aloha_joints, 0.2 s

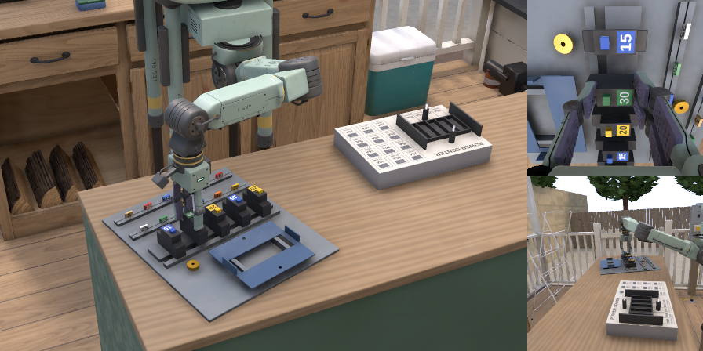R joints -10 113 89 80 67 95 4, 702 -307 944, -1 0 -100, -97 -26 0, 44. Torso joints 587. Base. Camera 2031 -745 2005, -75 34 -56, 41 91 2
[-0.170, 1.974, 1.555, 1.396, 1.171, 1.657, 0.063, 0.37, 0.587, 0.000, 0.000, 0.000]

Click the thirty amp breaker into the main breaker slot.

[-0.179, 2.019, 1.517, 1.360, 1.136, 1.713, 0.085, 0.29, 0.587, 0.000, 0.000, 0.000]
